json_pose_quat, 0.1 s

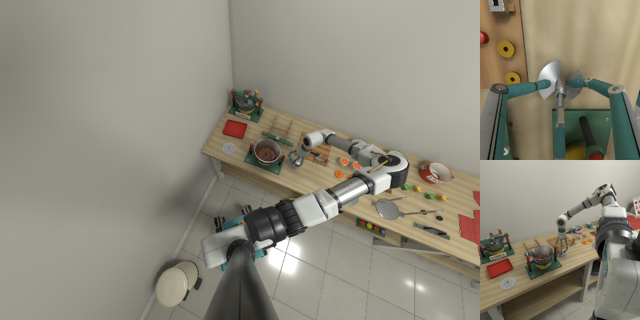R 345 -540 851, 0 0 -100, -30 95 0, 38, tips 0 -25 200, 22 13 200, -22 13 199. Camera 46 -32 1892, 38 -12 -92, -32 -95 -1
{"arm": {"position": [0.345, -0.540, 0.851], "rotation": [0.002, -0.153, 0.988, 0.000], "gripper": 0.038, "thumb": [0.000, -0.025, 0.200], "index": [0.022, 0.013, 0.200], "middle": [-0.022, 0.013, 0.199]}}

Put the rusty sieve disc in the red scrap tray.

{"arm": {"position": [0.345, -0.540, 0.905], "thumb": [0.000, -0.025, 0.199], "middle": [-0.022, 0.013, 0.200]}}
